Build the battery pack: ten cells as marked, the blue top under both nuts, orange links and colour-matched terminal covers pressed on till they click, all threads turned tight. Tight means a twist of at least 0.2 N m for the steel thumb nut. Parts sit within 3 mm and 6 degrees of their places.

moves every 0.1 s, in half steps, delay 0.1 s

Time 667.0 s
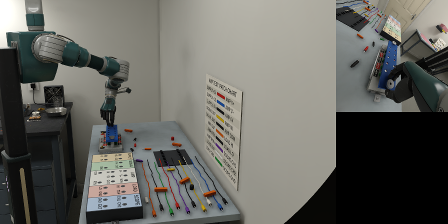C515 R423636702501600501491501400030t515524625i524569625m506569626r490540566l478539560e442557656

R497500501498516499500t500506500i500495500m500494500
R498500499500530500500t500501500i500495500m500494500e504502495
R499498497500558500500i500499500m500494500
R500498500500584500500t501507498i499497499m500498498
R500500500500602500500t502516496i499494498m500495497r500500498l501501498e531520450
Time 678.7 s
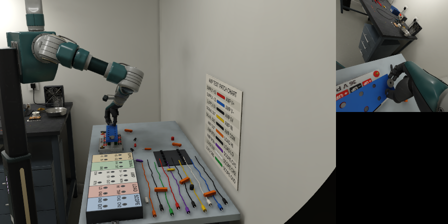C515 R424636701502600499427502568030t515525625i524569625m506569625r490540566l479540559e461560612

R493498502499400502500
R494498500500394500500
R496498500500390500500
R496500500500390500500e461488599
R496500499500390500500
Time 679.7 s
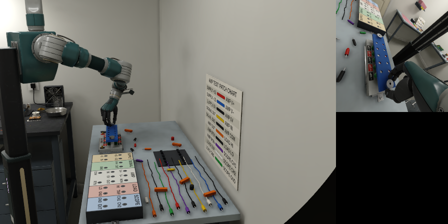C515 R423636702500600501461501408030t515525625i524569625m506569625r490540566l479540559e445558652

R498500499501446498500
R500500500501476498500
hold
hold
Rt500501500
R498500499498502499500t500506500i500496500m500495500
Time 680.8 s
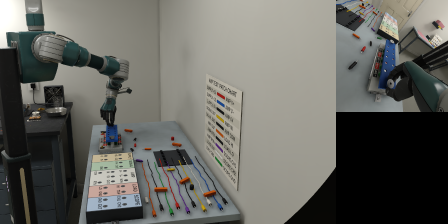C515 R423636702501600500481501402021t515528625i524564625m506564626r490540566l479540559e442556656

R500500500502602501500t501511498i499498499m500496498r500500499l500500499
R499500502502608501500t502519495i498495498m500493497r500500497l500500497
R498500499500610500500t503522492i498489496m500489495e543518423
R498498499500610500500t503520493r500500497
R498498499502610501500i498488496r500500497l501501498e541512407
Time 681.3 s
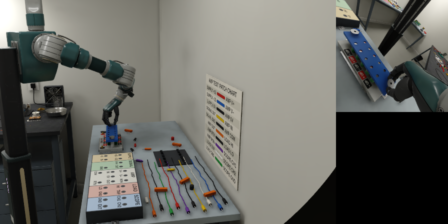C515 R424637702502600500412502453017t514531624i524563625m507563625r490540563l479540557e451561642

R498498499502610501500l501501498
R500498500502610501500t504520494r500500497l501501498e532500403
R500498500501608498500l500500498
R500498500501600498500r500501497l500500498
R498500499503588499500
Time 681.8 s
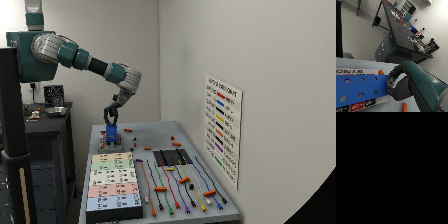C515 R424637701501600499413502548017t514532624i524564625m507563625r490540559l479541554e459562618

R498500499503580499500m499489495r500501498l500501498e502514447
R496498499501576498500
R496498499500578500500t503517494i499489497m499490496r500501499e469566447
R497498501501584498500t503519493i498488496
R498498499501592498500t503517495i498490497m499491497r500501499
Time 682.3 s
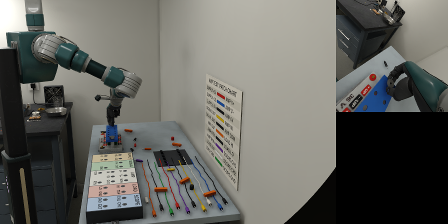C515 R424637701500600499468501595017t515531624i524564625m507563625r490541557l478542551e458568604

R497498501501602498500t502518494i498488496m499490496r499501499
R499498502501610498500t502516495i498489497m499491497r499501499
R499498502501612498500t502519494i498488496m500491496
R499498502501612498500t502517495i498489497m500493497r500501500
R499498502501612498500t501515495i498491497m500494497e415560563
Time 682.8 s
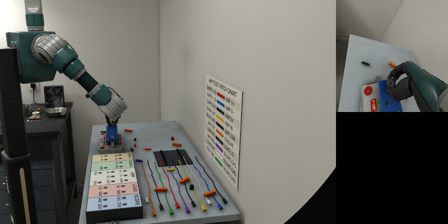C515 R424637701499600500556501583017t516531624i524563625m506562625r490542556l478542551e440590603

R497498501499602497500t501518494i498490497
R498498499499584497500t502520493i498489496m500493497e443524563
R498498499499556497500t502522493m500492497
R500498500498526499500t502515496i499492498m500495498
Rt502516495
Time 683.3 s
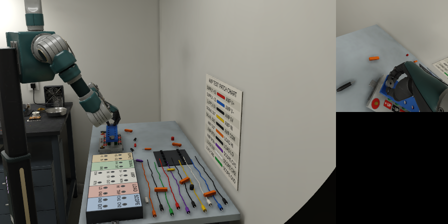C515 R423637701500600501599500516017t515530624i524562625m506561625r490543556l478542551e423601617

R498498499500500500500t503518494i498491497m500493497
R498498499t503521493i498490497
Rt501511497i499495498m500496498
R498498499500496500500t500499500i501500500m499500500
R498498499500488500500i500501500m500501500
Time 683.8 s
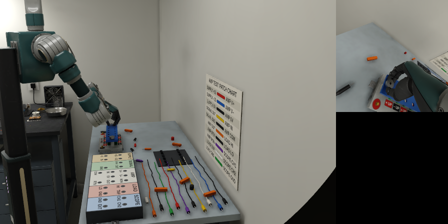C515 R423637701500600501599500512017t514530624i524563625m506562625r490543556l478542551e422601618

R498500499500478500500t500499500i500502500m500502500
R498500499500456500500t500499500i499502500m500503500e541482471
R497500501500426500500t500498500i500503500m500503500
R497500501500402500500t500496500i500504500m500505500r500498503l500499501
R496500500500392500500i500504500r500497504l501498505e585440437
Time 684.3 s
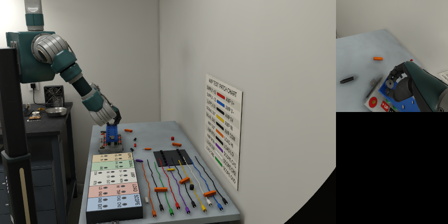C515 R424637701500600500590500543023t515527625i524566626m506565625r490543556l478542551e430597612

R496498500500388500500i499502500r500500505l500499504
R496498500502388501500r500499504l500499503
R496498500501392503500t501500500r500500502l500500502
R496498499501396503500r500500502e569410504
R497498501501402503500r500500502l501500502
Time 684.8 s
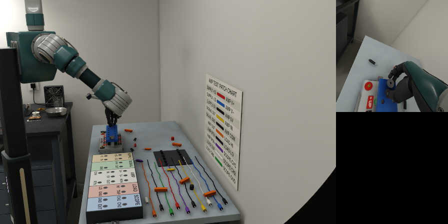C515 R424637701501600499515501599030t515524625i524569626m506569625r490540562l478540556e450580600

R499498502502414501500r500500502
R499498502502422501500r500500502l500500502
R497498501501424503500r500500502
R499498502499424502500
R497498503500414500500l501499501
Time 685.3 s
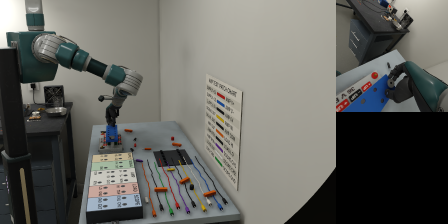C515 R424637701501600499441501581030t515524625i524569626m506569625r490541565l478540559e461562609

R495498502502404501500e485504570
R495498502502396501500
R496498500500390500500
R496500500500388500500e463494599
R496500500500390500500
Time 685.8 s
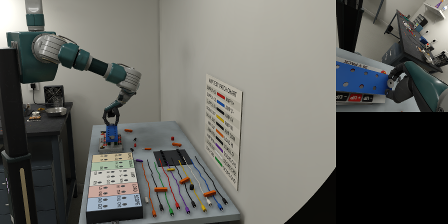C515 R424637702501600500400501507030t515524625i524569625m506569625r490541566l479539560e457563628

R496498499498400499500
R496500499499416497500e464486570
R498500499499446497500
R499500497499476497500
hold
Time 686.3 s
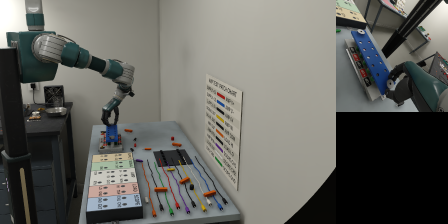C515 R423636702501600500425501434030t515524625i524569625m506569625r490541566l479539560e448559647

R498500499
R497500501500500500500t500501500i500499500
R497500501500502500500t500506500i500495500m500496500
R496500500500504500500i500495500
R498500499501512498500t500506500i500494500m500496500
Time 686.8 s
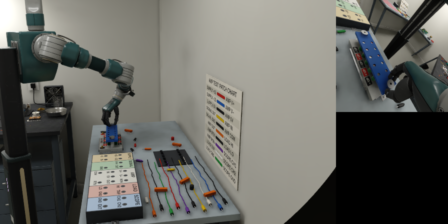C515 R424636702501600500427501432027t515526625i524568626m506568625r490541566l479539560e448559647

R498498499501522498500t499500500i500494500m500496501
R498498499500546500500i500497500m500496501
R498500499502574501500t500507498i500497499m500499499e531510443
R498500499502596501500t501515496i499494498m500495497r500500498l500501498
R499500502500604500500t503522493i498490496m500491495r500500497l501500497
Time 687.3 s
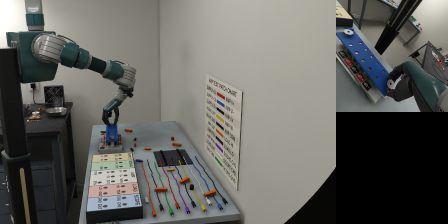C515 R423636701502600500409501460020t514528625i524562626m506564626r490541566l479539560e452561640

R499500502500608500500t503521493i498489496m500490495l501500497e532508407
R497500501503608499500r500500497l501500497
R497498501503602499500m500490496r500500497e525490420
R497498501502590501500l500500498
R497498501500582500500t504518494m500491496r500500497l500500498
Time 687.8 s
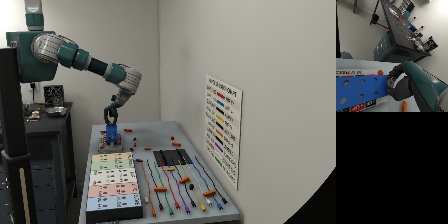C515 R424637701502600500414502551016t514532624i525562625m506564625r490540561l479539555e460562617

R497498501500578500500t504519494l500500498e503508454
R496498500500576500500t503513496i497492497m500493497r500501497l500501498e486544449
R496498500500578500500m500494498l500501498e466574444
R497498501501584498500
R497498501501596498500t503517495i498491497m499493497r499501499l500501499
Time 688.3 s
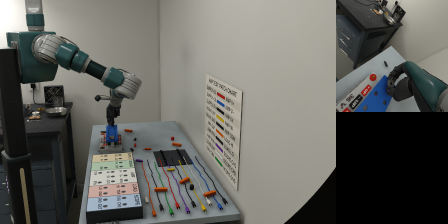C515 R424637701501600499468501595017t515531624i524562625m506564625r490541558l479540552e458569604

R499498502501604498500t503518494i498489497m499491497
R499498502501610498500t503520493i498489496m500490496r500501499l500501499
R499498502501610498500i498488496r500501499
R499498502501610498500m500492497e422566551
R499498502499606497500r500501499
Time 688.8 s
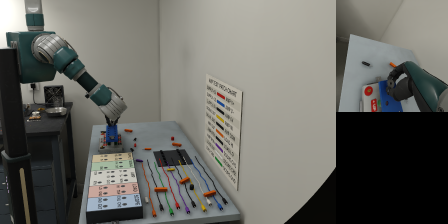C515 R423637701500600500556500583017t515531624i524562625m506563625r490542556l478541551e440590603

R500498500499590497500
R498498499498570499500
R498498499498538499500
Rt502518495i498491497m500494498
Rt502514496i498492498m500495498
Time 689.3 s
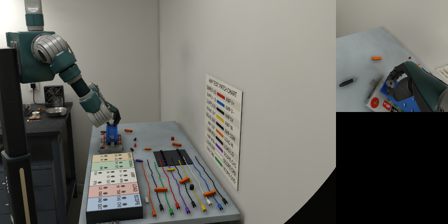C515 R423637701500600500596500527016t515531624i524562625m506563625r490543556l478542551e424600615

Rt502515495i498492497
Rt502512497i499493498m500496498
R498498499500498500500t500504499i500498499m500499499
R500498500500494500500t500499500i500501500m500501500
R500498500500484500500t500499500m500501500e521490491
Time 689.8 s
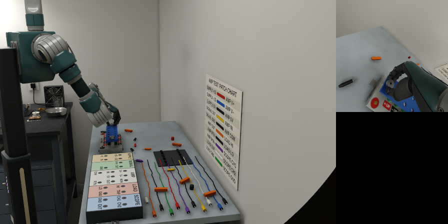C515 R423637701500600500596500527018t515530624i524562625m505564625r490543556l478542551e424600615

R498498499500470500500t500499500i500502500m500502500
R498500499500444500500t500499500i500503500m500503500
R497500501500420500500t499496499i500505500m500505500r500499502l500499501
R498500499500406500500m500503500r500498504l500499503e575448446
R498500499500400500500t499497499m501502500l501498506
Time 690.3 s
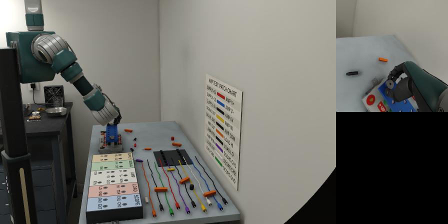C515 R424637701500600499579500561026t515526625i524566625m505567625r490543556l478541551e433596608

R496500500500400500500t500499500r500499506
R494498500502400501500t501500501e571424479
R494498500501400503500t501501501r500500504l500500502
R496500499499402502500l500500502
R497498501501410503500t500501500r500500502
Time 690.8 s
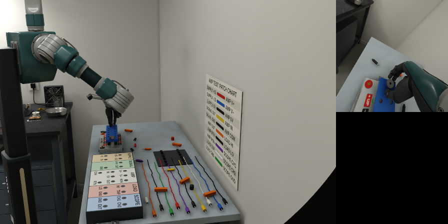C515 R424637701502600499502501600030t515524625i524568625m506569625r490541563l479539557e452578601

R499498502501420503500l500500502
R499498502502422501500
R497498501500420500500r500500501
R497498501500414500500
R495498502499410502500
